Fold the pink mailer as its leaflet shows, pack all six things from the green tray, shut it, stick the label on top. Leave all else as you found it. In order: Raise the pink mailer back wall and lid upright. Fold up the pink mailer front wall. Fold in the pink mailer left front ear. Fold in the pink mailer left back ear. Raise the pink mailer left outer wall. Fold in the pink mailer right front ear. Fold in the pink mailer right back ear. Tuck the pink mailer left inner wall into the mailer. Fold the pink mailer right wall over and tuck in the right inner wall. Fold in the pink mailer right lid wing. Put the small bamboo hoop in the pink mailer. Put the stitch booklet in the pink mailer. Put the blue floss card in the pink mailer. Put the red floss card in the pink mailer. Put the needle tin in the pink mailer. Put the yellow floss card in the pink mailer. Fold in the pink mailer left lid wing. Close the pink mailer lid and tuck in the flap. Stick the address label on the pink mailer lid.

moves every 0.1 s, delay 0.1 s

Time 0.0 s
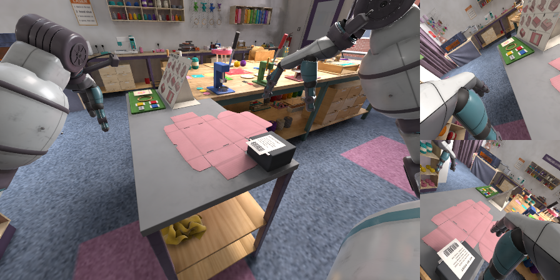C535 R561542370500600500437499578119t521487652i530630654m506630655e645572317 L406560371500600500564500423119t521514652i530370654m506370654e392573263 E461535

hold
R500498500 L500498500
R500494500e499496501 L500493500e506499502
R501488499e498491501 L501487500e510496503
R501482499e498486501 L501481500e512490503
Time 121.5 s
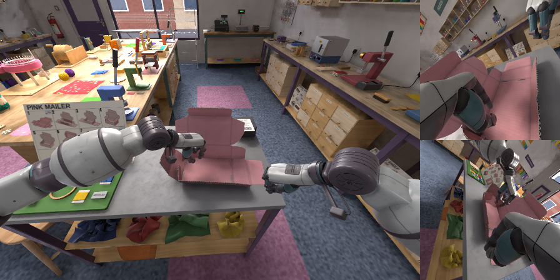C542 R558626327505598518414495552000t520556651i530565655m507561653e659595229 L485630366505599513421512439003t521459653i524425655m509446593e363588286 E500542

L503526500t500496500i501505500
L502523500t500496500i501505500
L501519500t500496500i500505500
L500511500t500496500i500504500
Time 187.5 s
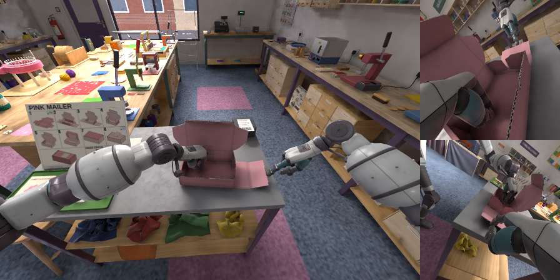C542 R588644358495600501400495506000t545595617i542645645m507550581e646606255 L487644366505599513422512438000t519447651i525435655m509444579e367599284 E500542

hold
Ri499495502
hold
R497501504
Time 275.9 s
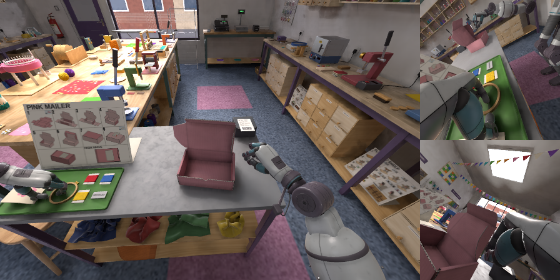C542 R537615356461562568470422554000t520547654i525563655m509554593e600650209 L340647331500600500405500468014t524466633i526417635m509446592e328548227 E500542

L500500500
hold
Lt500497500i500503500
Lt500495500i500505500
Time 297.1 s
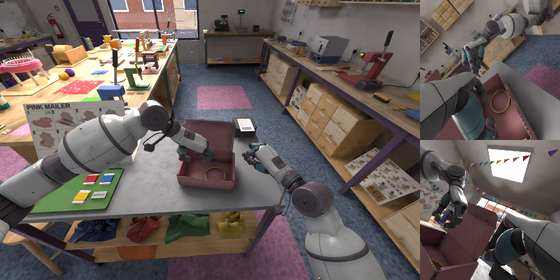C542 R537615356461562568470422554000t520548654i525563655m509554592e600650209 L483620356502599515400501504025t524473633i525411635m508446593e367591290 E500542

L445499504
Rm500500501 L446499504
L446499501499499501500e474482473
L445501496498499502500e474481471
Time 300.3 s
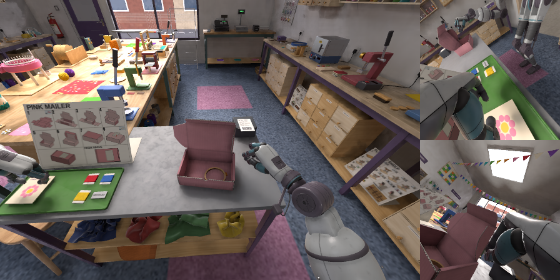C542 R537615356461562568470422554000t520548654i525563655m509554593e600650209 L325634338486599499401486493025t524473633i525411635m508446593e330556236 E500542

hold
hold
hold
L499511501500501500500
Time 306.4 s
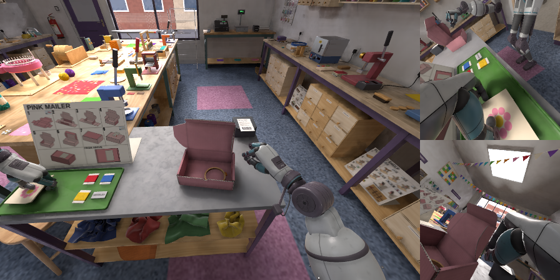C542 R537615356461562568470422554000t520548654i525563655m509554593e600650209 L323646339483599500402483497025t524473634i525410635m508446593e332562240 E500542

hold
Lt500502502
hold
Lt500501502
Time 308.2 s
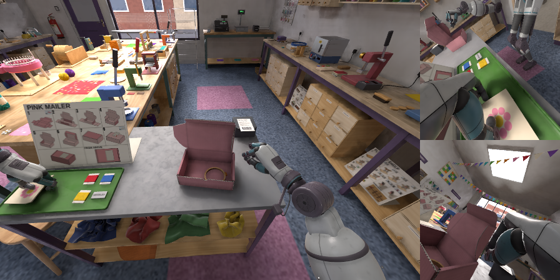C542 R537615356461562568470422554000t520548654i525563655m509554593e600650209 L323646339483599500402483497025t524473634i525410635m508446593e332562240 E500542

Lt501501501
L499505500499500501500
L499504500499500506500
L500503500500500507500
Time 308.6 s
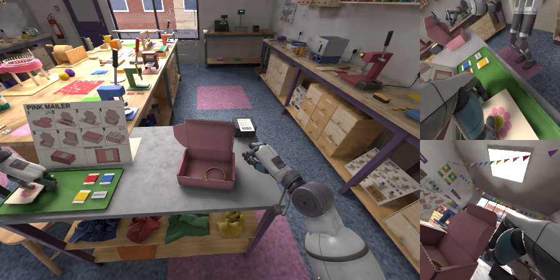C542 R537615356461562568470422554000t520548654i525563655m509554593e600650209 L322646339481598500402481497024t524473633i525410635m508446593e332562240 E500542

hold
Lt500501501
hold
hold
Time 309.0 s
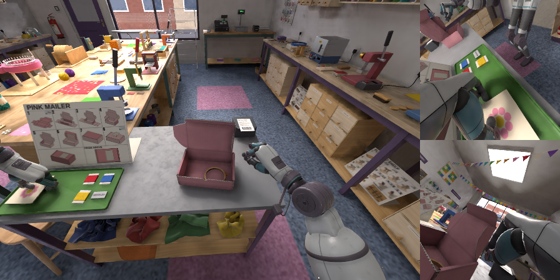C542 R537615356461562568470422554000t520548654i525563655m509554593e600650209 L323646339476597500403476497025t525474634i525411634m508446593e331561239 E500542

Li499499501
Lt499500500i499499502
Lt500497499i500501501
Lt500494499i501504501
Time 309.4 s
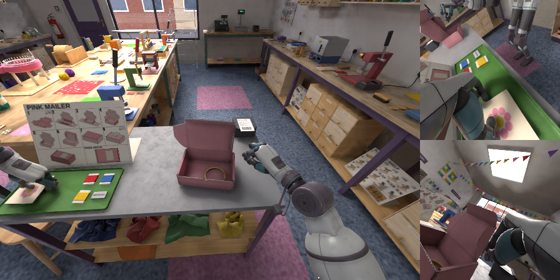C542 R537615356461562568470422554000t520548654i525563655m509554593e600650209 L323646339476597500403476497025t524473634i525411635m508446593e331561239 E500542

hold
Li500504501
Li500504500
Li500499500
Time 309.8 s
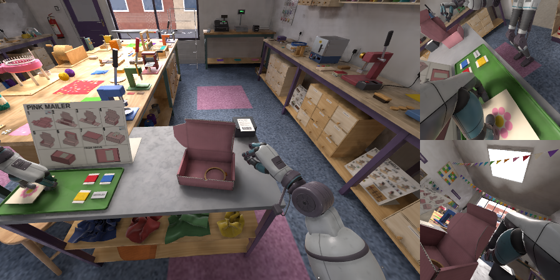C542 R537615356461562568470422554000t520548654i525563655m509554593e600650209 L323646339477597500403477497018t524469633i526415635m508446593e331561239 E500542

Lt500498500
Lt500497500
Lt500496501
hold
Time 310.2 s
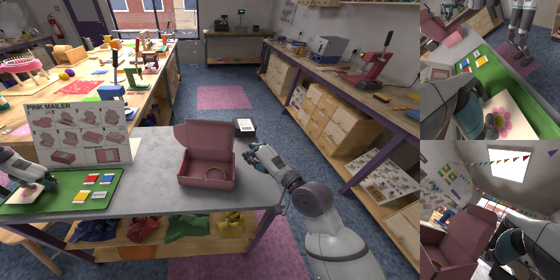C542 R537615356461562568470422554000t520548654i525563655m509554593e600650209 L322646339476597500403476497016t524467633i526414634m508446593e331561239 E500542

hold
hold
Lt500498500
Lt500500499i500502500m500500499
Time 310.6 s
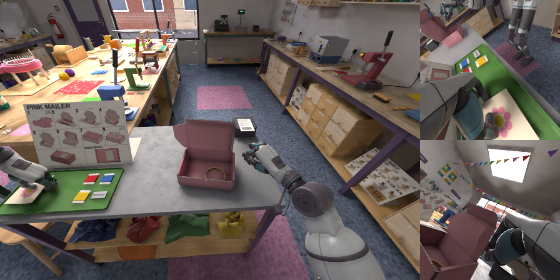C542 R537615356461562568470422554000t520548654i525563655m509554593e600650209 L322646339476597500403476496015t524465633i526414634m508446593e331561239 E500542

Lt501496498i501506499m500500496
Lt501493497i501509497
Lm500500496
Lt501491497i501507498m500500496
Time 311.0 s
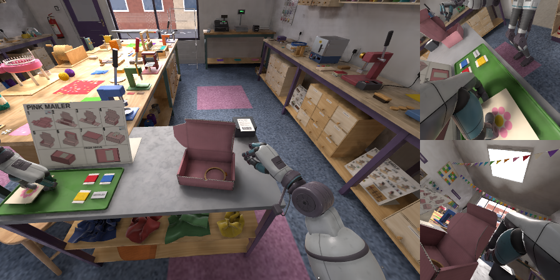C542 R537615356461562568470422554000t520548654i525563655m509554593e600650209 L322646339476597500403476497011t524464632i526419633m508446589e331561238 E500542

Lt501493499m501500496
Lm501500496
Lt501493499i501504499m500500496
Lt501493498i501505499m500500496
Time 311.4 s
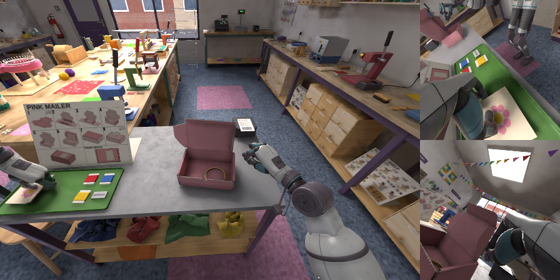C542 R537615356461562568470422554000t520548654i525563655m509554593e600650209 L322646339476597500403476497006t525460631i527422633m509445584e331561239 E500542

Lt500493498m500500496
Lt500492498i500505499m500499497
Li500505498
Lt501492498i501506498
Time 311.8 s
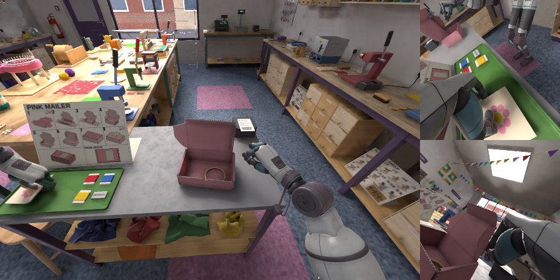C542 R537615356461562568470422554000t520548654i525563655m509554593e600650209 L322646339476597500403476496005t524459631i527424633m509445579e331561238 E500542

hold
Lt501492498
hold
hold
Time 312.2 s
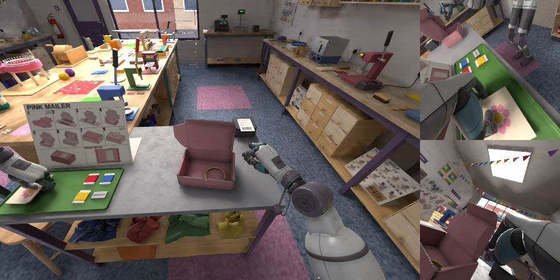C542 R537615356461562568470422554000t520548654i525563655m509554593e600650209 L322646339476597500403476496004t524459632i527425633m509444579e331561238 E500542

hold
hold
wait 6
L501501500
L501499500
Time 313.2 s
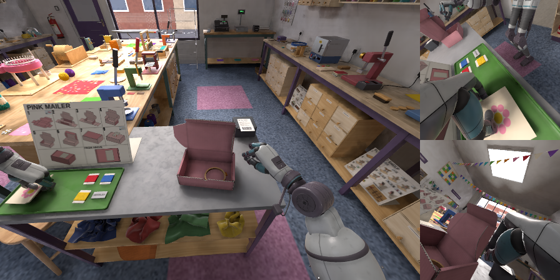C542 R537615356461562568470422554000t520548654i525563655m509554593e600650209 L322646339476597500403476496004t525459632i527425633m509444579e331561238 E500542

L501498500t501490497i500506498
L501497500i501506498
L501496500
L501496500t501490497i501507498
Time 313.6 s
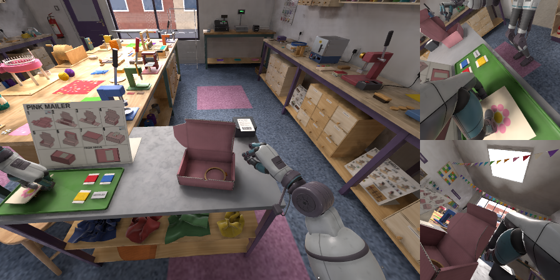C542 R537615356461562568470422554000t520548654i525563655m509554593e600650209 L322645339476597500403476497002t525457632i527425634m509444579e331560238 E500542

L500495500
L500494500i501507497
L500492501i501508497
L500492501t501492497
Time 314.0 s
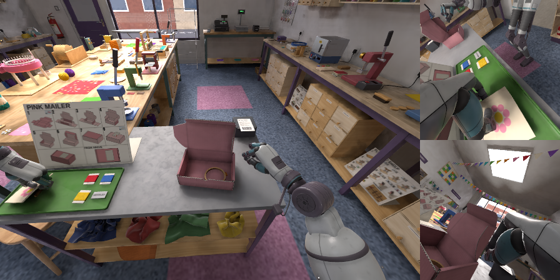C542 R537615356461562568470422554000t520548654i525563655m509554593e600650209 L322643339476597500403476497000t525454632i527427634m509444579e331559238 E500542

L500492500
L500493500
L500495500t501492497i501507497
hold
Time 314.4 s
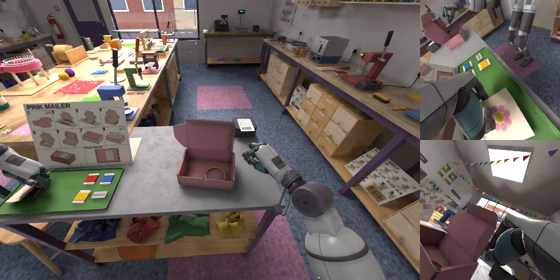C542 R537615356461562568470422554000t520548654i525563655m509554593e600650209 L323639339476597500403476497000t524453632i527428634m509444579e331558237 E500542

hold
hold
hold
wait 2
Lt502492497i501508497
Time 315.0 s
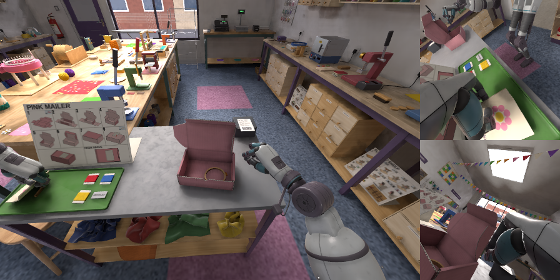C542 R537615356461562568470422554000t520548654i525563655m509554593e600650209 L323639339476597500403476497000t524452632i527429634m509444579e331558237 E500542

hold
hold
hold
hold
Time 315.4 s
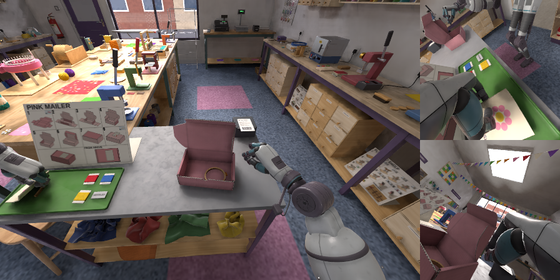C542 R537615356461562568470422554000t520548654i525563655m509554593e600650209 L323639339476597500403476497000t525452633i527430635m509444579e331558237 E500542

hold
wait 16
L498493500
L497486500
L496481500t503491496
